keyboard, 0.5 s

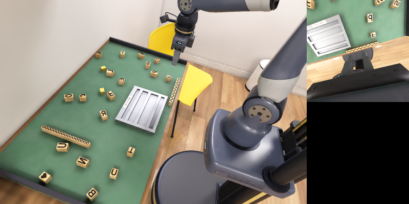R 155 436 640, 1 100 0, 30 0 95, 26. Base. Camera 627, 11 73 67, 99 -15 0

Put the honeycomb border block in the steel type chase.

> a96 f37 s91
